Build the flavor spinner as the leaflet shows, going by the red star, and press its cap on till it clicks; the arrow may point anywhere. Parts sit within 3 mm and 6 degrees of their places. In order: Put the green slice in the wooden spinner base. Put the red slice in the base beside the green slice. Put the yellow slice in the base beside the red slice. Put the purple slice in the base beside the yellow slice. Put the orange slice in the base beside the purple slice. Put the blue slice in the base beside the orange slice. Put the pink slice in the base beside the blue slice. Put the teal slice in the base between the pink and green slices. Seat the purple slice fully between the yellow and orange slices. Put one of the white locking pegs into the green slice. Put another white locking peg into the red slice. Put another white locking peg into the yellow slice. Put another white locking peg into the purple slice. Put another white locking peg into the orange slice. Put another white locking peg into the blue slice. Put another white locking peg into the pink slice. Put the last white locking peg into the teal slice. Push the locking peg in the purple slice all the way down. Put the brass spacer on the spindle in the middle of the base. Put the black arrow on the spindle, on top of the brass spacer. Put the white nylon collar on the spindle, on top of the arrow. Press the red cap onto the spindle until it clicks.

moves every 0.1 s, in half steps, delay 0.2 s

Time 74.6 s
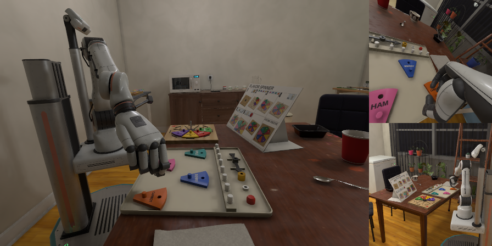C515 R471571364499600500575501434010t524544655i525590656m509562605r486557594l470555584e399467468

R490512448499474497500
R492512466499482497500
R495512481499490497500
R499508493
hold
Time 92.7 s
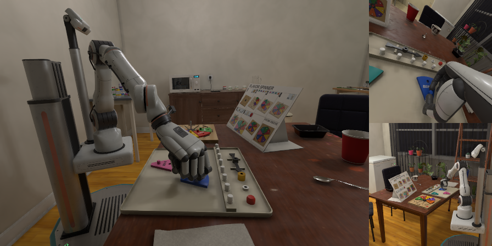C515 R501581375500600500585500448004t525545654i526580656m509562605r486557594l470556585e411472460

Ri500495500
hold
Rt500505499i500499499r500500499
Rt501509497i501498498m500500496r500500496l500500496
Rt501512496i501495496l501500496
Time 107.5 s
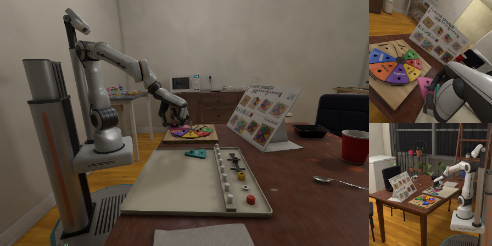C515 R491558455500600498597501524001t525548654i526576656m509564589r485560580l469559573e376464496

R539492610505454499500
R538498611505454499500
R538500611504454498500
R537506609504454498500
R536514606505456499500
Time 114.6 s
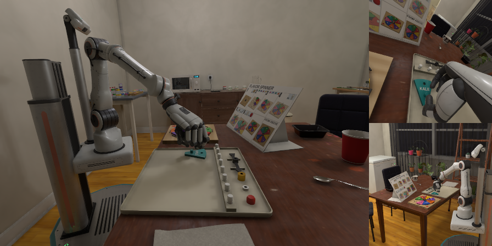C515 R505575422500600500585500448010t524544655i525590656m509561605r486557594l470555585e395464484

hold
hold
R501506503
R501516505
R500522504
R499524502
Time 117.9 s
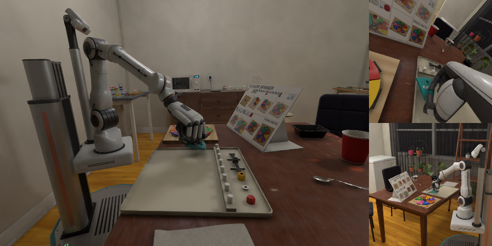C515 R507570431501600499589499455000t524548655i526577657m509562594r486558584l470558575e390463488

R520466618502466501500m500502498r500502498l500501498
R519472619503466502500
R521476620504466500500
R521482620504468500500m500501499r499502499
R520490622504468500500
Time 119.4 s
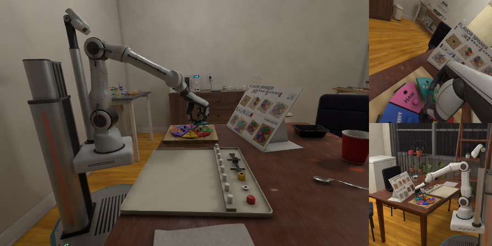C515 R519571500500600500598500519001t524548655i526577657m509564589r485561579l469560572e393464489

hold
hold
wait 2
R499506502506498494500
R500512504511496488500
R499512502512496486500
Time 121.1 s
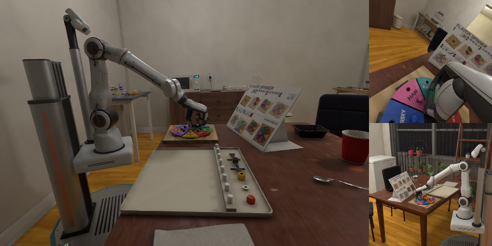C515 R518577500506600505598493521001t524548655i527577657m509564589r485561579l469560572e394464489

R500498500
Rt501506498i501493496
Rt500502499i500497499
R498496499t500499500i500501500
Rt500499500
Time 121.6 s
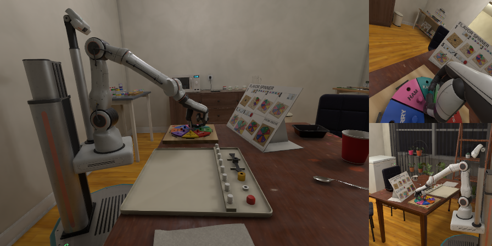C515 R519577500505600504598494521001t524548655i527577657m509564589r485561579l469560572e394464489

Rt500499500i500502500
Rt500498500i500502500
R500498500t500495500i499506499m500499502r500499501l500499501
R500488500t501493500i499510499m500499508r500498506l501498505
R498478499t501496500m500497510r500498505l500498504
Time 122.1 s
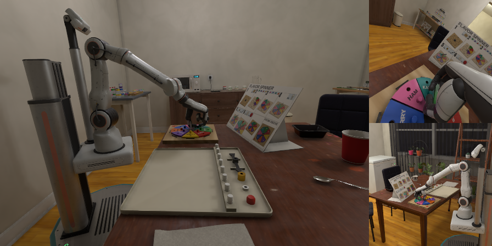C515 R519576500506600504598494521006t524545655i526581657m509564589r485561580l469559572e394464489

R495472497500510500500t500501500i499505500m500498511r500498509l501498507
R492474493499522502500t500503500m500500508r500500506l500499505
R491474492499528502500m500501506r500500505l500500504
R492480493500528500500r500500503l501500502
R492484493498528499500r500500503l501500502
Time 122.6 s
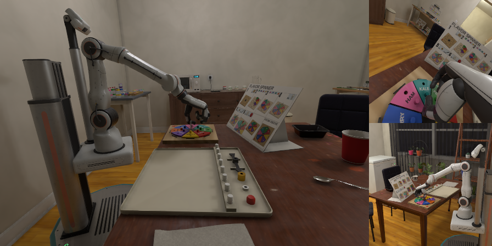C515 R517570499506600504600494507011t524543655i525590656m509562604r486558590l469557581e388463489

R492488493497528501500r500500502l501500502
R492486493497528501500r500499502l500500502
R492488493497534501500l501499501
R491486492497538501500l501499501
R492484491498542499500l501499501
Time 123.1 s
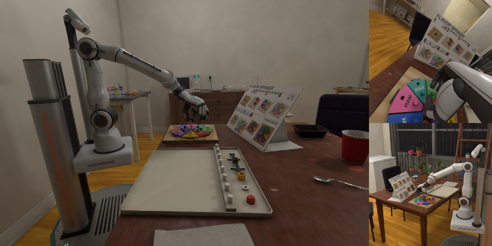C515 R515566498506600502597494476011t524543655i525590656m509562605r486557594l470556584e383463489

R490484490499548502500
R485484489499560502500
R484484488499568502500
R484482488498570503500
R484486488499570506500
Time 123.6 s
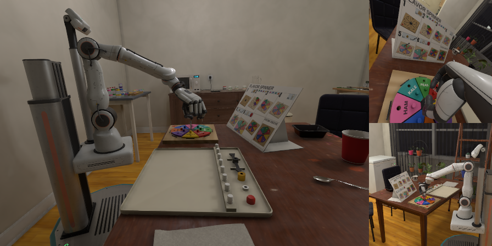C515 R512562495507600500575495434011t524543655i525590656m509562605r486557594l470555585e385463489

R482490487501570505500
R482492487501570505500
R481494489501570505500
R481496489501570505500
R482496487501570505500
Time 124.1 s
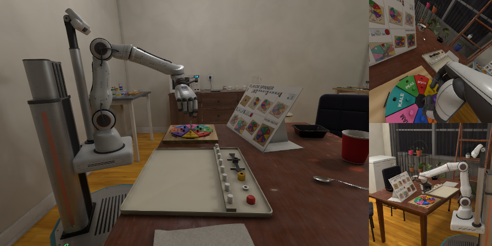C515 R507559491504600498517498402011t524543655i525590656m509562605r486557594l470555585e400464493

R482498487503572506500
R482500487504572505500
R482502487502572504500
R480506486502570504500
R480510486503570502500
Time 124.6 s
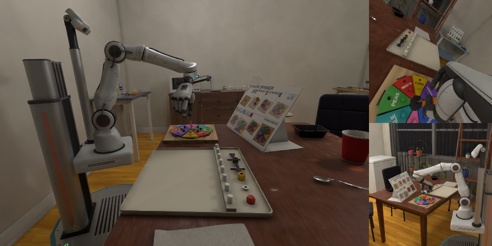C515 R501558487501600499446500416011t524543655i525590656m509562605r486557594l470555585e415468496

R482512487502570501500
R482516487501566503500
R484522488502558504500
R485528489502550501500
R489534491502538501500
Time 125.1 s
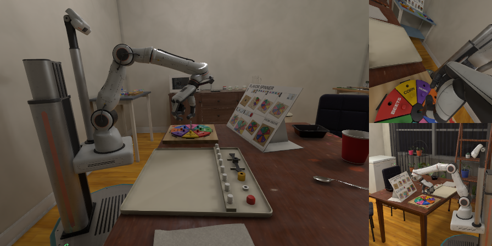C515 R497562484500600499407500463011t524543655i525590656m509562605r486557594l470555585e425472493

R492534493502526501500
R495526497502512501500
R496516500
R498506499501500498500
hold
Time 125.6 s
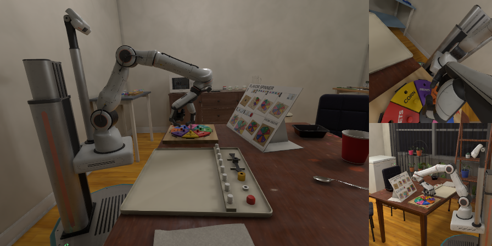C515 R495570483500600500402500479011t524543655i525590656m509562605r486557594l470555585e429474491

hold
hold
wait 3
R499506502
R501516503
R499522502
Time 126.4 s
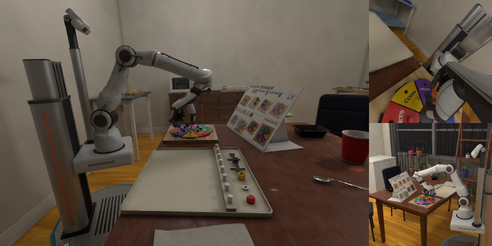C515 R496570483500600500402500479011t524543655i525590656m509562605r486557594l470555585e429474491

R497522501
R498518499
R498512499500500500500
hold
hold
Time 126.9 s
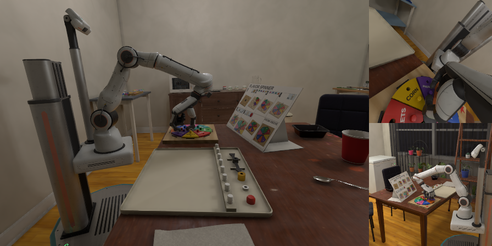C515 R496576483500600500402500479011t524543655i525590656m509562605r486557594l470555585e431475491

hold
Rt500505500i500496501
hold
Ri500495500
R500500500t500503500i501494500
hold
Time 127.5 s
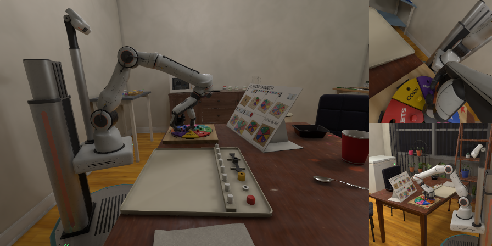C515 R496576483500600500402500479005t524548655i525586657m509562605r486557594l470555585e431475491

Rt500503500i501495500
Rt500498500i500495500
Rt500500499i500498499
Rt500504497i500496497m500500497r500501497l500501498
Rt501508496i501494496m500499495r500500496l501500496
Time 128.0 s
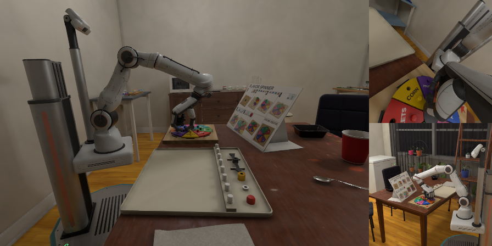C515 R496576483500600500402500479001t524548655i526580657m509562605r486557594l470555585e431475491

Rt501508497r500500496l501501496
Rt501508498i501493497m500500495r500500496l501501496
Rm500500495r500500496l501501496
Rr500501496
Rt501507497i502492496m500500496r500501496l500501497
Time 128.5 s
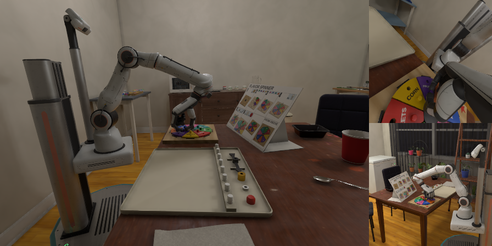C515 R496576483500600500402500479000t524551654i526580656m509562599r486557588l470557579e431475491

R496498500m500500496r500501496l500501497
R496498500499498502500
R496498500498496503500i501492496m500501496r500501496l500501497
R497500501500498504500
R499502502498500503500
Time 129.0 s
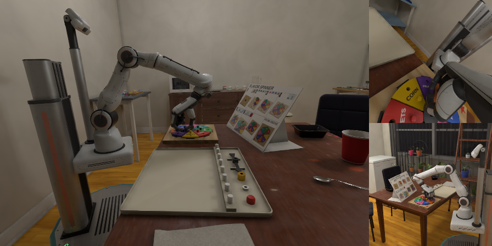C515 R495576483499600500402499478000t524551654i527579657m510562592r486558583l470558575e431475491

R500504500495500504500m500501499r499502499l500501499
R499504502
R500502500499500502500
R498498499
hold
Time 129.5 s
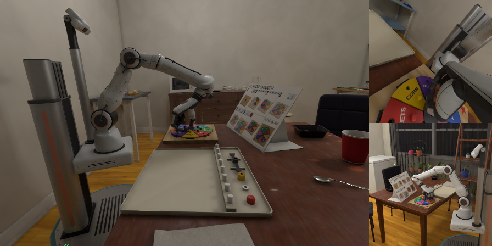C515 R495577483496600497403495478000t525551654i526579656m510564589r486560580l469560572e434476492

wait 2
Rt501505498i501494497r500501499
R498496499t500502499i500498499
Rt500499500i500501500r500499500
Rt500499500r500499500
Rt500498500i500502500
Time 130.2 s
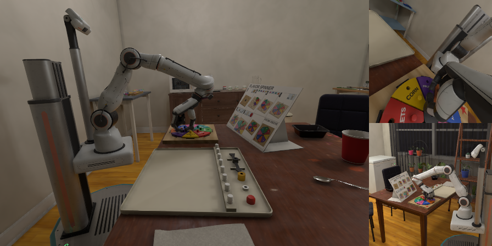C515 R495577483495600497403495478000t524550654i526580657m510564589r486561579l469560572e433476492

R498496499t500498500i500502500
R498488499501500498500t500494501i499507500m500499502r500500502l500499502
R498474499502500497500t500494500i499508499m500499508r500499505
R499454497503496495500t500497500i499506500m499499508l501497507
R501434494503492495500m499500509r500498509l502496506
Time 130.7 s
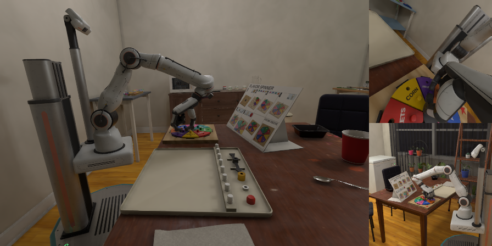C515 R495575483496600498403496477007t524545655i525586657m510563591r486559581l469559573e432475492

R506422485502488497500m499500508l501498507
R512424479501482498500m500498505r500499506l501499506
R513438477501480498500m500500503r500500503l500501504
R511454481500480500500m500500502r500500503l500500502
R509472484499484502500m500501502
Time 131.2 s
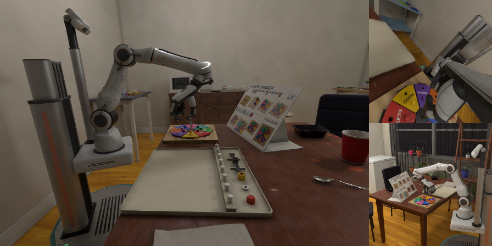C515 R498556480500600500406500466010t524544654i525590657m509561603r486557592l470555583e425472491

R506484490497490501500
R503494495
hold
Rm500500501
hold
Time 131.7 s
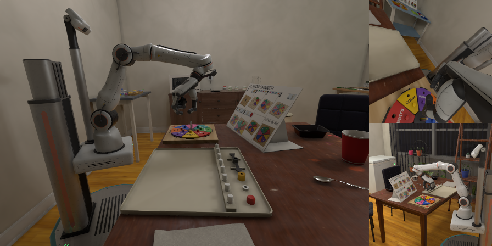C515 R500550477500600500410500457010t524544654i525590657m509562605r486557594l469556584e425472491

hold
Rt500496506i500504506m500500506
Rt500481517i497524518m499506529
Rt499462522i503544521m497535560
Rt500454515i507547512m499567563
Rt499462504i509528502m499578539
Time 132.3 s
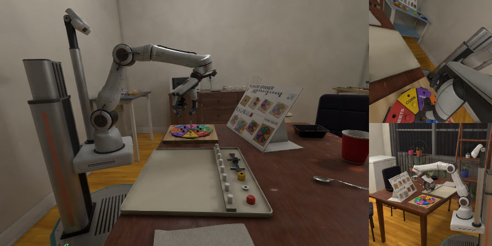C515 R500551477500600500410500457046t524524672i523616676m507568639r486557594l469556584e425472491

Rt498478498i507509499m503553511
Rt498490498i504506499m502525500
hold
hold
R501492494500494500500t500504501i500497501m500497500
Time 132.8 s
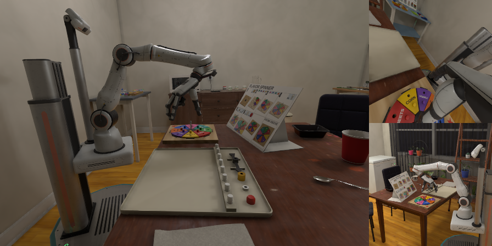C515 R500551477500600500410500457136t522485675i534648677m509648678r486557594l469556584e425472491

R506486485500486500500t499509501i500492501m500491500
R513486473500474500500t499514501i500488500m500488500
R521490464500464500500t500513500m500488500
R524494458500460500500t500511500m500488500
R526498455498458499500t500512500i500495499m500488500
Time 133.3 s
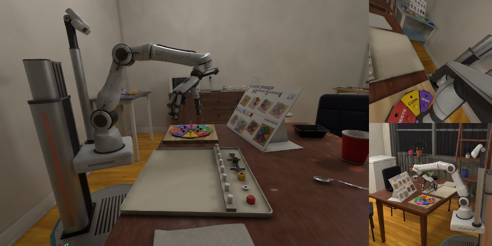C515 R504548470499600500422500438112t521501677i534634678m509635678r486557594l469556584e424472491

R526500455499456497500t500514500i500489500m500488500
R526502455499456497500t500512500i500487500m500488500
R523504456498458499500t500510500i500488500m500488500
R524504454498458499500t500509500i500488500m500488500
R525506457498456496500t500509500i500488500m500488500
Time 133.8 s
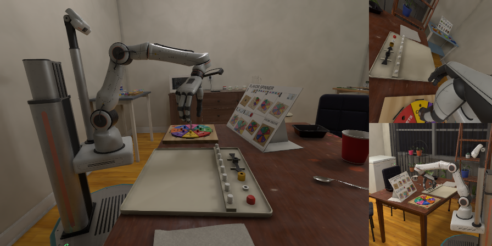C515 R510549459499600501450500413080t521517677i534620678m509617678r486557594l469556584e421470489

R525508457498456496500t500509500i500488500m500488500
R525508457499458497500t500509500i500488500m500488500
R526508455499458497500t500509500i500488500m500488500
R526512455499458497500t500509500i500488500m500490500
R525514457499458497500t500510500i500494500m500495500
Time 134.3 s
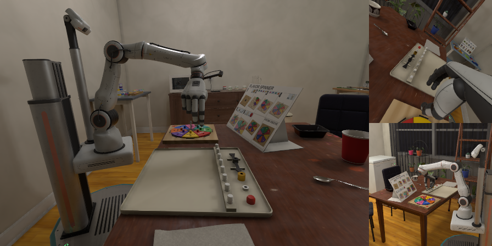C515 R519552446498600501493501400044t521532677i534599678m509596678r486557594l469556584e416468487

R523516456498458496500t500504500i500495500m500497500
R523516456499458495500t500504500i500496500
R525522457500458496500t500501500i500499500l501500500
R524524458499460497500t500506499i500498499m500497499r500500498l501500499
R520528465499464497500t500501500i500499500m500499500r499500500l501500500
